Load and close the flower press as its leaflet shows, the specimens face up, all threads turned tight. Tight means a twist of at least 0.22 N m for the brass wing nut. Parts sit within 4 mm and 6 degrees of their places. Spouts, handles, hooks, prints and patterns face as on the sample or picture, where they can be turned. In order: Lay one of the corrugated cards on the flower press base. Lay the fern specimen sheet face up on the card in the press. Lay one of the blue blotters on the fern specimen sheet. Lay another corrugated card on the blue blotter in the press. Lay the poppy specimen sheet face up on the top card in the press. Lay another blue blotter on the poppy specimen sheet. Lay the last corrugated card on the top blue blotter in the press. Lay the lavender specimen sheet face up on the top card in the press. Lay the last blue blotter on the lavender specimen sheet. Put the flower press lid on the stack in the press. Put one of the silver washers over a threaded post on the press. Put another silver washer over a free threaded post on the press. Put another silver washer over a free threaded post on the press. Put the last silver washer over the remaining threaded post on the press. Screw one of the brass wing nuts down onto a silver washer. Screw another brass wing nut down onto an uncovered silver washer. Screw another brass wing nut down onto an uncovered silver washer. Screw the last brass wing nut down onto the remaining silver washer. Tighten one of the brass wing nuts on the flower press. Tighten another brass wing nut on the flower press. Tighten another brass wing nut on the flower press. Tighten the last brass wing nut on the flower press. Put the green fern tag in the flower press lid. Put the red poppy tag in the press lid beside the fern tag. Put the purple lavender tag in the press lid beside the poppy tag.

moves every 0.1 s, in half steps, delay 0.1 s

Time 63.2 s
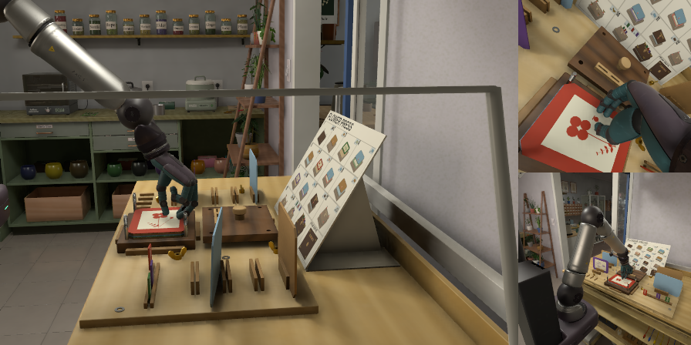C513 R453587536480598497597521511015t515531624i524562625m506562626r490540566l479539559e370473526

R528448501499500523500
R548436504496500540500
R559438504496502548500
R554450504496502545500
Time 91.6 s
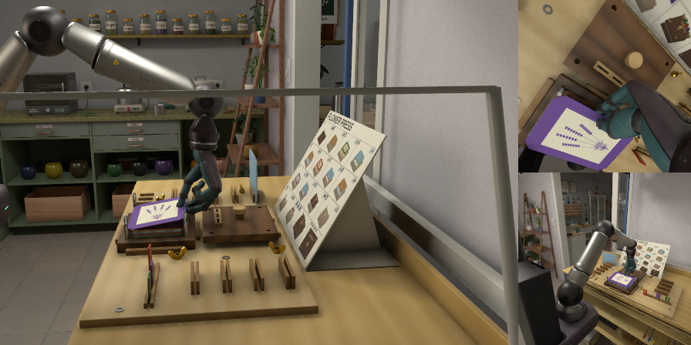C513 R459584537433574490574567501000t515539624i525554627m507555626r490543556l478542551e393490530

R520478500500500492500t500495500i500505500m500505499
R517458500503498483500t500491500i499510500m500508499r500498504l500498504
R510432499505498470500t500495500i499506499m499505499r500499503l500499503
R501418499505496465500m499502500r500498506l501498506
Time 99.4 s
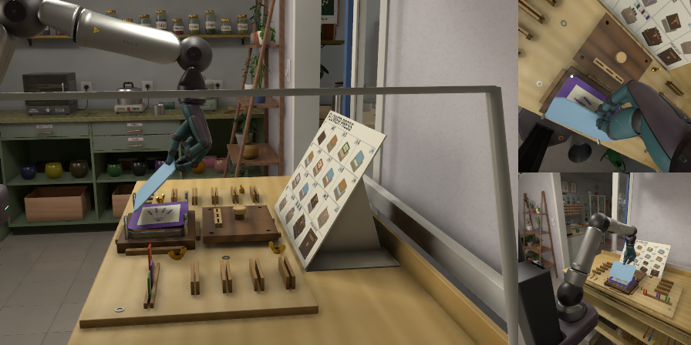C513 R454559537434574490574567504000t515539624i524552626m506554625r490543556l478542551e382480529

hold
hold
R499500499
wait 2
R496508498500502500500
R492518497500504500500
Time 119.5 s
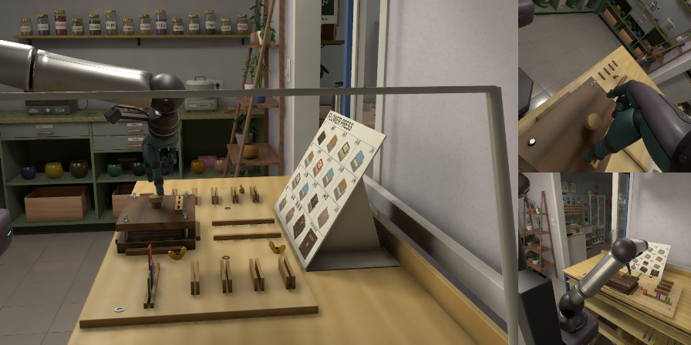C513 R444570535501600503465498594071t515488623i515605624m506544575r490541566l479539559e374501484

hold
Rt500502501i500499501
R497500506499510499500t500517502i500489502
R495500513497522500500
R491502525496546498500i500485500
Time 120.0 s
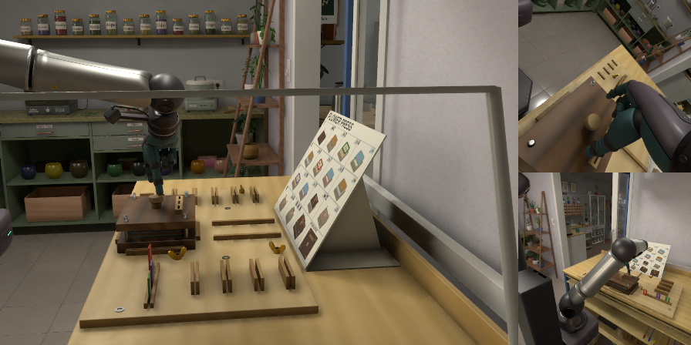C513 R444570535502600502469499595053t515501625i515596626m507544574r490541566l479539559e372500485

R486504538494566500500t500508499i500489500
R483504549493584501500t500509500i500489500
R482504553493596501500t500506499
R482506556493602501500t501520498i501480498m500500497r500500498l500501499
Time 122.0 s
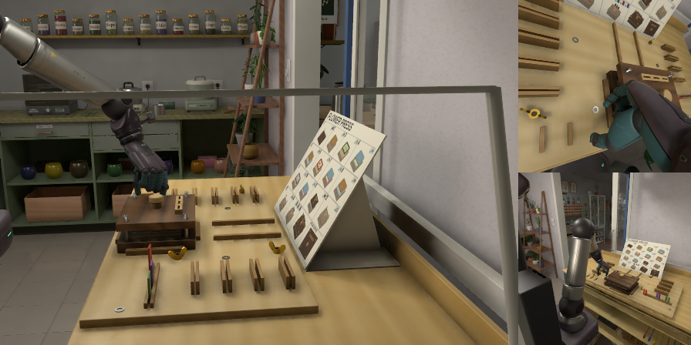C513 R432589574483598511581520445033t515513625i515580626m506544574r490540566l479539560e361486531

R494522511501528501500
R496512504
R497504500500506500500
hold
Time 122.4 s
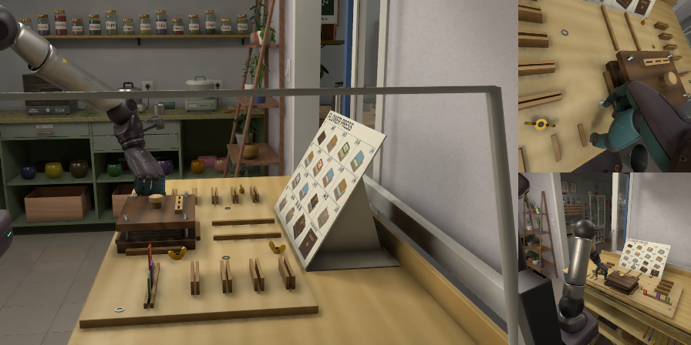C513 R431592576484598513574521435033t515513625i515580626m506544574r490540566l479539560e364487533

hold
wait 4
R499498496
hold
hold
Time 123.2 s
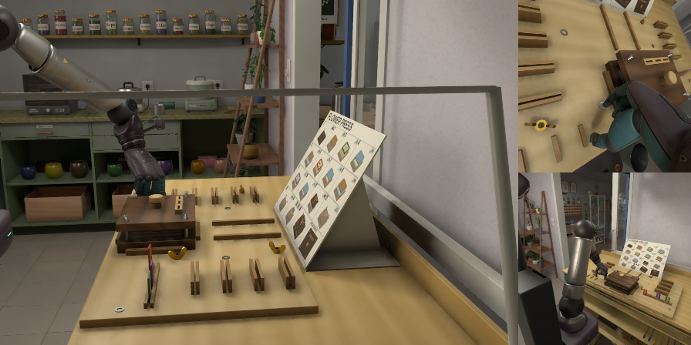C513 R431592576484598513573520435033t515513625i515580626m506544574r490540566l479539560e364487533

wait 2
R497502497
R497504497
R497506497
R497506497
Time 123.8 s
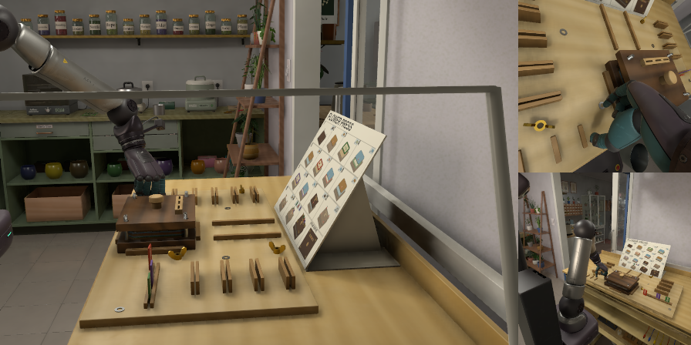C513 R431593576484598513573520435033t515513625i515580626m506544574r490540566l479539560e364487533

R497508497
R497508497
R499508499
R499508499
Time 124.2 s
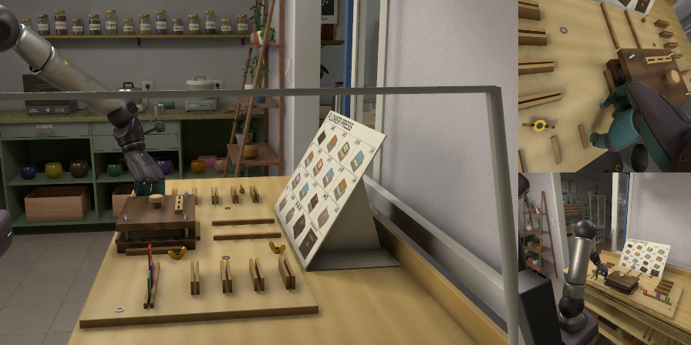C513 R431594576484598513573521435033t515513625i515580626m506544574r490540566l479539560e365487534

R499508499
R497508497
R497508497503500500500
R497498497501500501500i500501500
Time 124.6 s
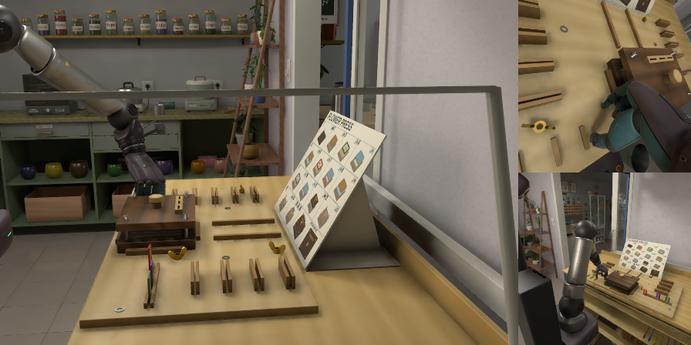C513 R431595576485598513573520435033t515513625i515579625m506544574r490540566l479539560e366488534

hold
Ri500502500
hold
Ri500502500
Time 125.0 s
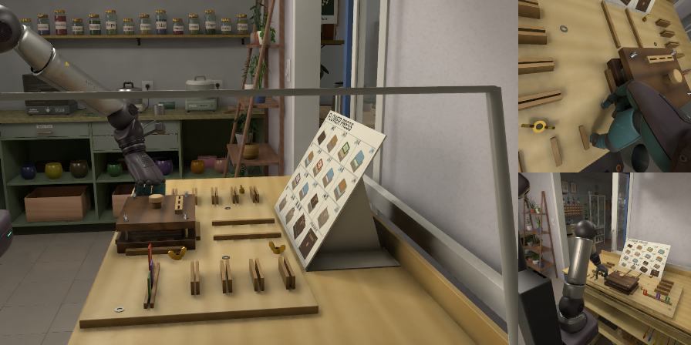C513 R431595576484598513573521435033t515513625i515580625m506544574r490540566l479539560e365488534

hold
hold
R499500501501500499500
R498500504
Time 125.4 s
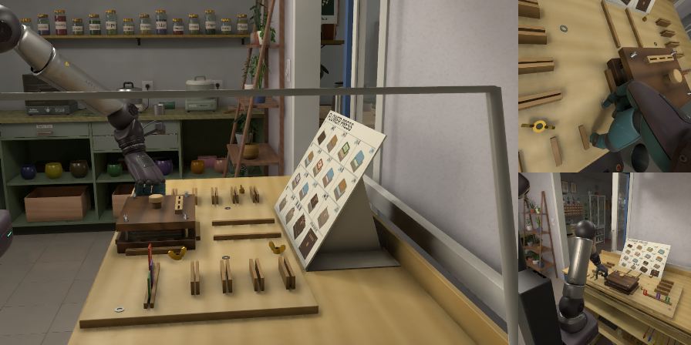C513 R431595576484598513573521435034t515513625i515581625m506544574r490540566l479539560e366488534

R500500508i500499500
R500500511
R501500513
R500500511
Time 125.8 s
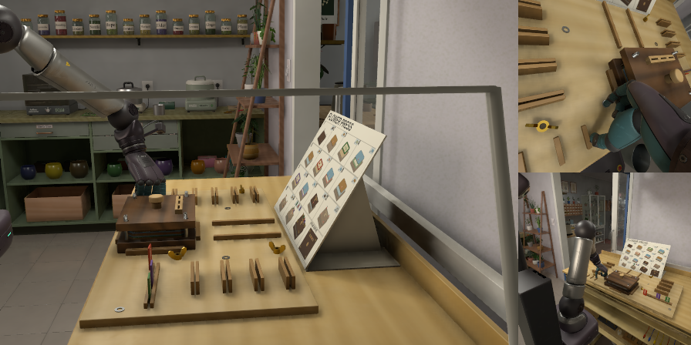C513 R431595577485598514573521435034t515513625i515581625m506544574r490540566l479539560e366488535

hold
hold
hold
hold
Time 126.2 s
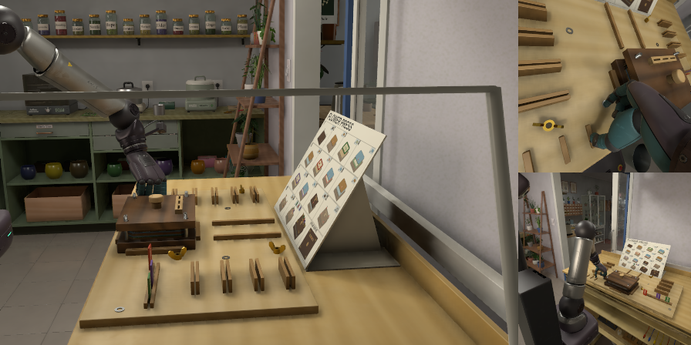C513 R432595579485598514573521435034t515513625i515581625m506544574r490540566l479539560e367488535

R499492499
R499486499
R499478499
R497476497
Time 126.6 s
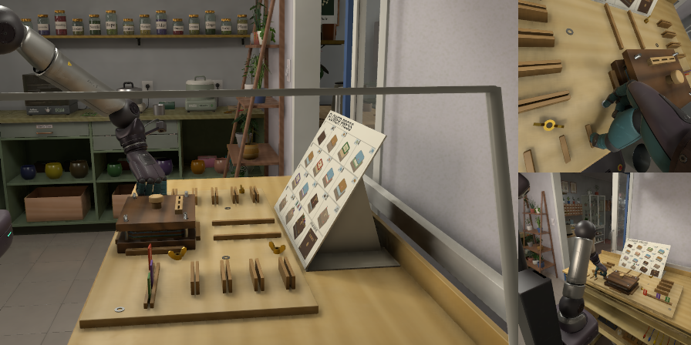C513 R432594579485598514573521435034t515513625i515580625m506544574r490540566l479539560e366488535

hold
hold
hold
hold
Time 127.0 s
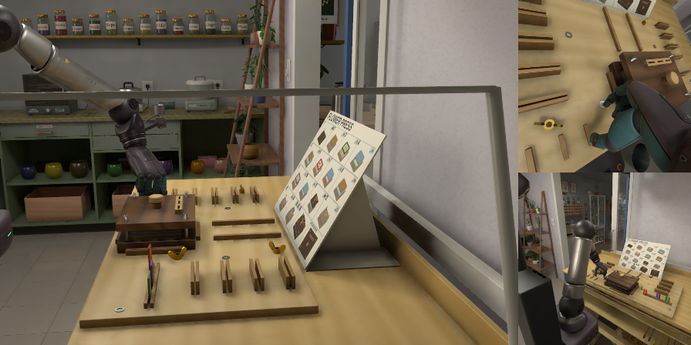C513 R432592579484598514573521435034t515513625i515580625m506544574r490540566l479539560e365487534

hold
Rt500498500i500504501
Rt500490501i500512501
Rt500481500i500520500
Rt500479498i501520497
R499498499t500485497
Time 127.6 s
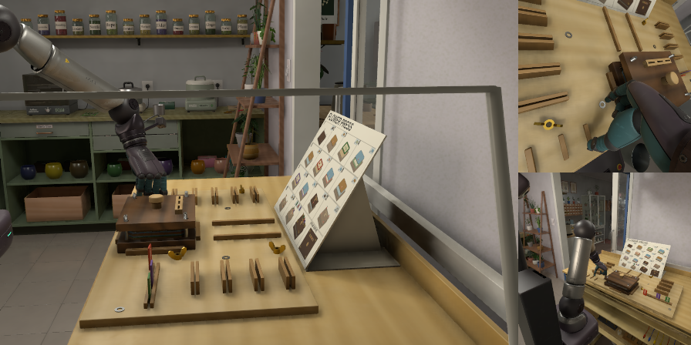C513 R432592579484598514573521435061t515495625i515600625m506544574r490540566l479539560e365487534

hold
Ri500502500
hold
hold
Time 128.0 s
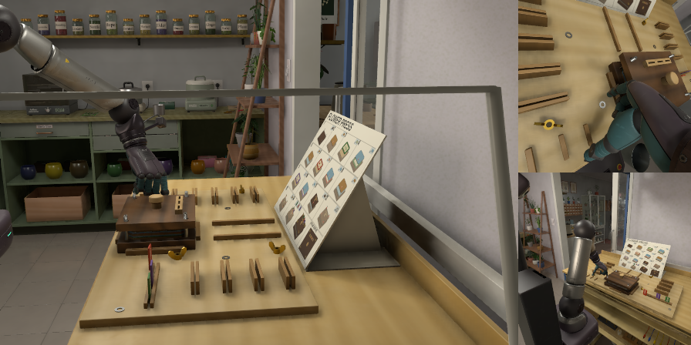C513 R432592579484598514573521435072t515488623i516606623m506544574r490540566l479539560e365487534

hold
R500494497t500511502i499494502
R500490497500496500500t500516501i499488502
R502486496499486496500t500516498
R503488494497472494500t500511493i500489497
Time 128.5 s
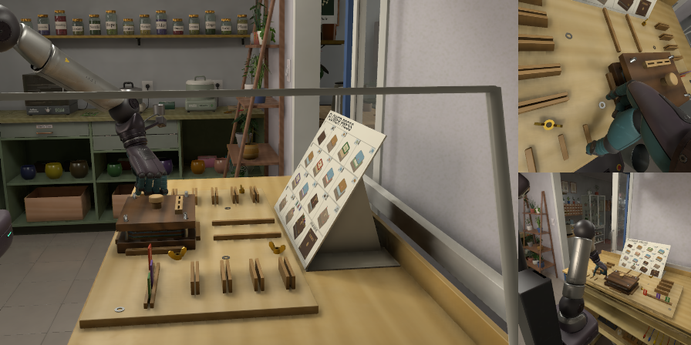C513 R432591579485598513575520437051t515503624i515595626m506544574r490540566l479539560e364487534

R506496492495454491500t500512485i500490492
R507504490495440489500t501510485i501488484
R510510488495430486500t501511489i501489485
R509512486495426486500t501510495i501490490
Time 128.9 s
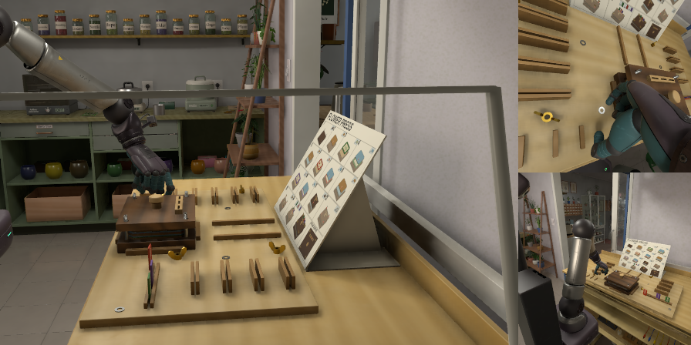C513 R434591577487599506591514461029t516517608i516579611m506544574r490540566l479539560e361486531

R509514486496424484500i501490497
R509514486498424483500t500503500i501490500
R509516486500424483500t501506500i501495500
R507516485502428484500t500502501i500499500
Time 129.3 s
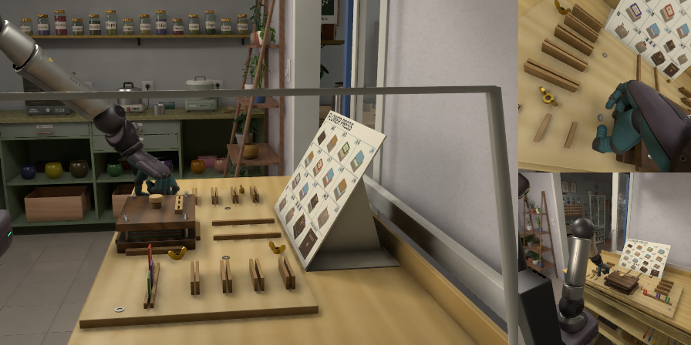C513 R436594575495600500600505503016t517524606i517568608m506544574r490540566l479539560e358484528

R506518486503436486500t500503498i501493497m500500499r500500499l500500499
R505520487503448489500t500500499i500498500m500500501r500500501l501500500
R503518492503466492500t500501499i500497499m501500500r501500500
R503516494502480496500t502511497i502490496m500500498r500500498l500501498
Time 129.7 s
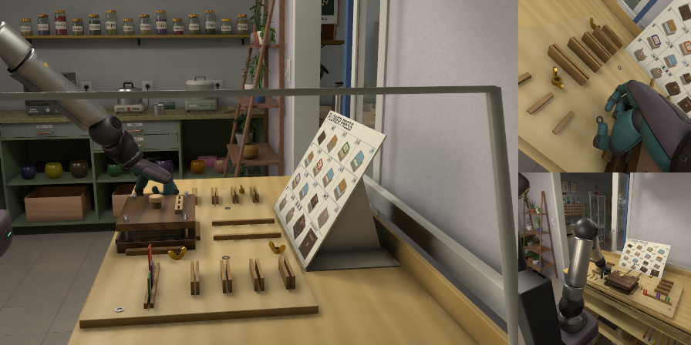C513 R437597574501600501594499534012t517527605i518565607m506543574r490540566l479539559e359485524

Rt500502500i500497499m500500499r500500499l500501500
Rt500499502i499504502m500500501r500500501l500500501
Rt500495502m500500502
Rr500500501
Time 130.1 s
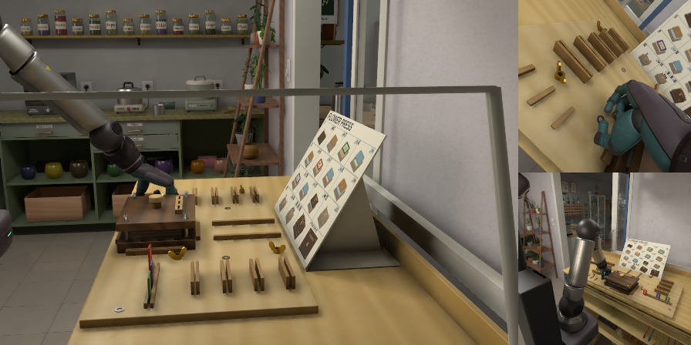C513 R438598573502600501592498538009t517529606i518565607m507543574r490540566l479539560e361485523

Rt500499500
hold
R497500497
R499504496
R499506496
R499508496
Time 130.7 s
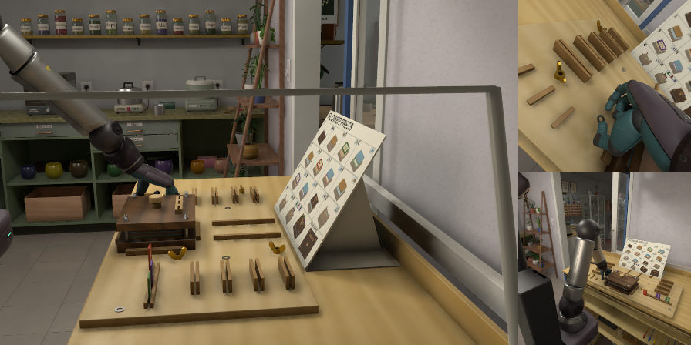C513 R438599573502600501592498538011t517528606i517566608m506543574r490540566l479539560e361485524

R499508496
R499510496
R497512497
R497512497
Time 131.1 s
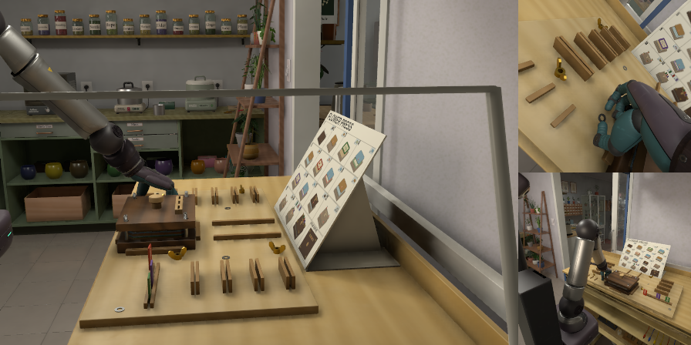C513 R438601573502600501592498538011t517528606i517566608m506543574r490540566l479539560e362486525

R497510497e504502516
R497506497e501500510
Re500500506
R499498499
